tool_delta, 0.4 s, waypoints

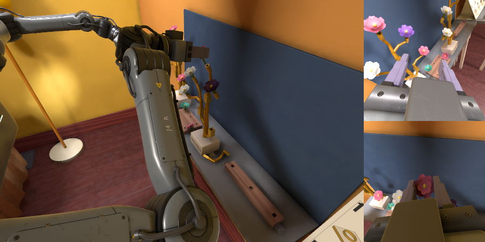R 45 203 558, 75 29 60, 65 -16 -74, 37. L -173 289 853, 86 33 -38, -49 41 -77, 65. Base. Camera 616, -2 64 77, 100 3 0

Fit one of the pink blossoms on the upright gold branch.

R493500508500503501498 L500500500
